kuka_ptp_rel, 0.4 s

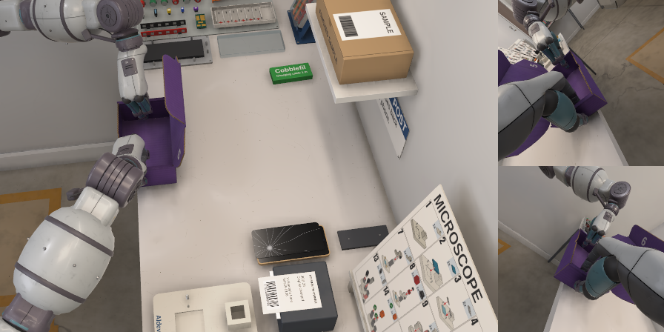R joints 92 34 -56 98 85 -63 -39, 768 12 51, 19 17 -97, 6 98 18, 2, tips 22 44 152, 24 76 154, 9 56 78. L joints 85 45 -41 93 88 -81 -60, 782 224 30, 19 2 -98, 0 100 2, 0, tips 23 -45 153, 25 -69 154, 8 -56 78. Torso joints 328. Base. Camera 893 -789 1132, 9 59 -81, 99 -15 0

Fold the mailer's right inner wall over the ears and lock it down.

R: PTP_REL {A1 -3.00, A2 0.67, A3 2.82, A4 -0.17, A5 4.26, A6 2.79, A7 -4.78}
R: GRIP(0.0)
R: SET_index({index_x -0.2, index_y 0.7, index_z -0.1})
L: PTP_REL {A1 -0.04, A2 0.05, A3 0.04, A4 0.00, A5 0.05, A6 0.02, A7 -0.06}
